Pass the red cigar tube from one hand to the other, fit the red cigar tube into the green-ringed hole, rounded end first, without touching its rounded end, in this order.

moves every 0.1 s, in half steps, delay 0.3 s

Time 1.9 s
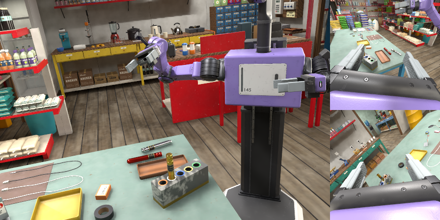C522 R468557508466515407414536537094e493599627 L584576462403507522523519596094e711559489

hold
R501506498503502499500
R501518494506504497500
R501540482513510494500
R500564468522518490500
R499584455531524486500
R498596448535528484487
R498604448538532483500
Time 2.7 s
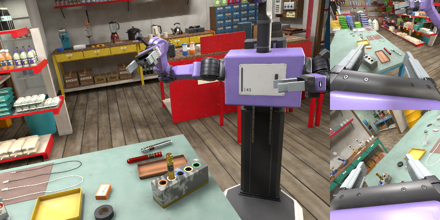C522 R468561507464519409416536541094e492598626 L584576462403507522523519596094e711559489

R501610452538534483486
R505616459538534483500
R513620466538534483486
R521626475538534483500
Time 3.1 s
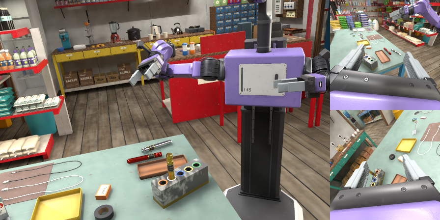C522 R468575499454538420426534558069e485591617 L584576462403507522523519596094e711559489

R531632486540534484487
R541640496540534484500
R547644507539534486500
R552648514537534485500
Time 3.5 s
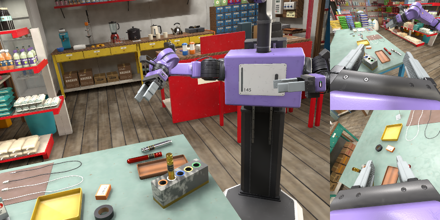C522 R470593494446557438441526576042e480586604 L584576462403507522523519596094e711559489

R551650520536534486500
R544644524535532488500e488510418
R533634522531528490500e491518428
R522610518523522493500
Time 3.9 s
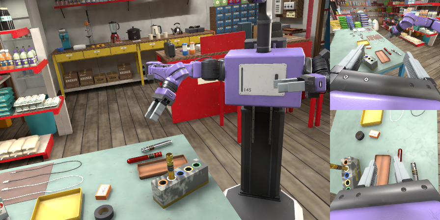C522 R477615495442572461457514589041e477585592 L584576462403507522523519596094e711559489

R512582512
R505550507
hold
R501510503
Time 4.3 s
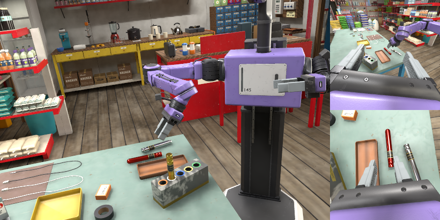C522 R482635498442579481471501596041e476587582 L584577462403507522523519596094e711559489

hold
hold
hold
R498500499
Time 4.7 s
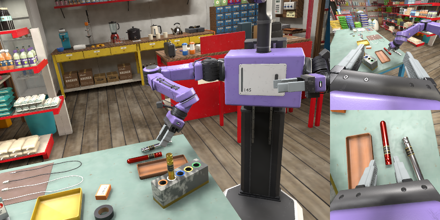C522 R482640498442580484473500596041e476588582 L584576462403507522523519596094e711559489

R496506500
R490514501
R483528502
R477538503500502500500
R474546501
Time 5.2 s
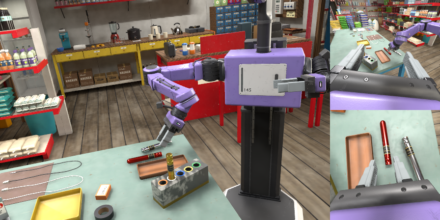C522 R482640498442580484473500596041e476588582 L584576462403507522523519596094e711559489

R474548501
R476548497
R480544498
R485536498
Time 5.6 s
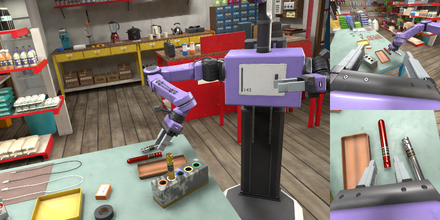C522 R478646499442580484474500596041e476590583 L584576462403507522523519596094e711559489

R489526498
R494514499
hold
hold
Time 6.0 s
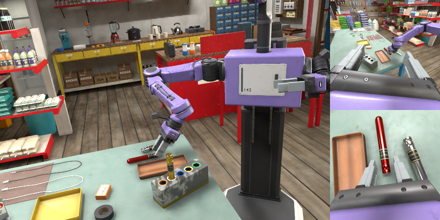C522 R476652498442580484474500597041e476591583 L584576462403507522523519596094e711559489

R500502500500500500460
hold
hold
R500500500
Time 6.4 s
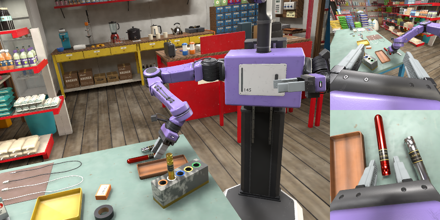C522 R475654498442580484474500597040e476591583 L584576462403507522523519596094e711559489

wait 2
R500486500 L487504502497498501500
R501468498 L470508503496496500500
R505440491497500494500 L439518506490492501500
R509420484491498488500 L410524507486488501500
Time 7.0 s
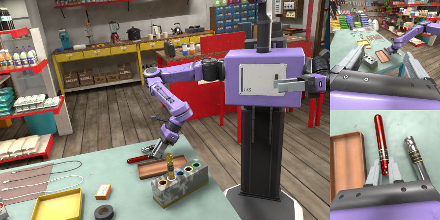C522 R475654498442580484474500597020e476591583 L584576462403507522523519596094e711559489

R515406474483496478500 L387532508481484501500
R519404467476494470500 L374536510479482500489
R523404460473492463500 L369538509478482499500
R526406455472492460500 L367540510478480499488
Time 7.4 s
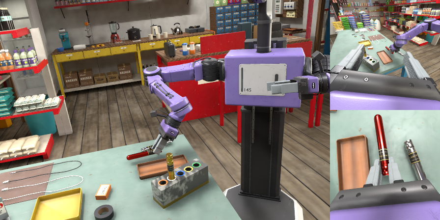C522 R475647497444581483474502596020e476590584 L577578462402507519520523595094e706558485

R529406450470492459500 L367540510478482499500
R531408447473494459500 L368538508478480499489
R533410443473494459500 L369536506478480499500
R536410442474492457500 L369534502478480499489
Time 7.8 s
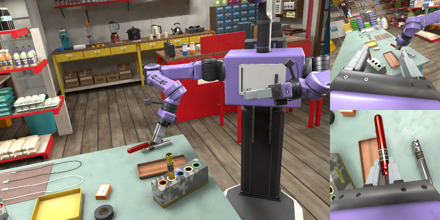C522 R479631491461587469472521594020e476586588 L555585464401510508511535593072e689567471

R537412441474492457500 L368532499478480499500
R537412441475492455500 L368532499478480499500
R538414439475492455500 L366532500479480497500
R538416439478492455500e498498464 L368532499479480497500
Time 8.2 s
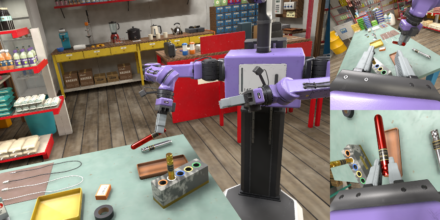C522 R484617482481588456476539589020e476584587 L535591465401512498503546589050e671586464

R537420441480494458500 L375530496480482495500
R533428448483494462500 L389526495481484496500
R527444458487496471500 L413518493486486496500
R518460469489496480500 L440514492489490498500
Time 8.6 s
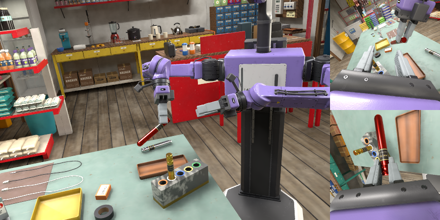C522 R489606474501584446482553583020e476583583 L517595465402513488497555584050e654593464

R512476484 L466506494
R507488492497498494500 L484502495496496500500
hold
hold
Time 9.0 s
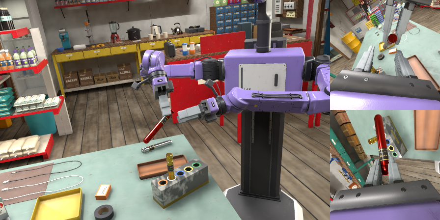C522 R494596467517578440491562578020e476583578 L501599464403513479492562578050e637596469

R500500500 L500500500
hold
L498500499
L491500499
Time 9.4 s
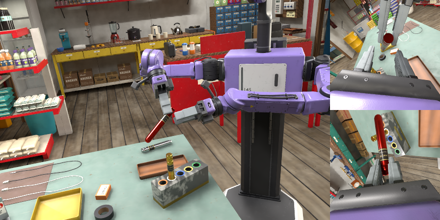C522 R494595466519577439491563577020e476583577 L500599464403513478491563577050e636596469

L479500497499502502500
L462502494
R500500500 L449504491498502503500
L442504492
L443506490
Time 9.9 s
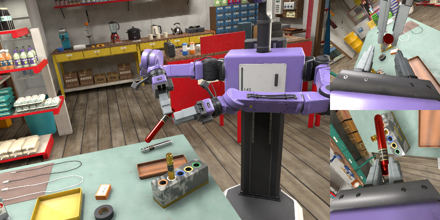C522 R494595466519577439491563577020e476583577 L499599464403513478491563577050e635596469

L454504492
L467504492
hold
L492500498
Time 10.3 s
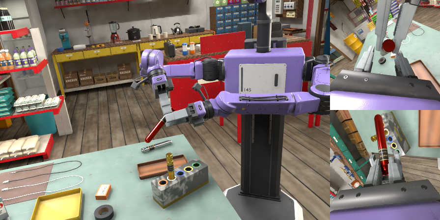C522 R494595466519577439491563577020e476583577 L490599462403512479491563577050e628596473

hold
L500498500502500501460
L500500500500500500460
L500500500500500500464
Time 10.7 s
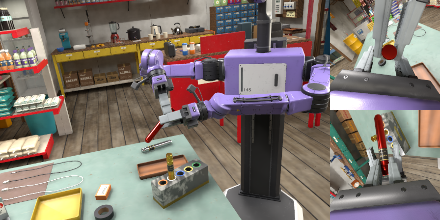C522 R494595466519577439491563577020e476583577 L486600461403511479491563577050e624595476

hold
hold
hold
hold
hold
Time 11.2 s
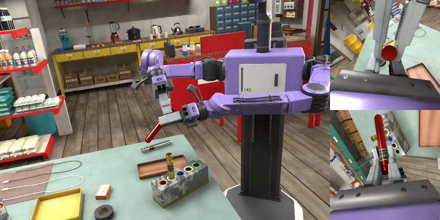C522 R494595466519577439491563577020e476583577 L486600461403511479491563577024e623595476

hold
hold
R500500500500500500535
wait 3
R500494504
R497486512
R492474521497496505500 L503500499503500499500
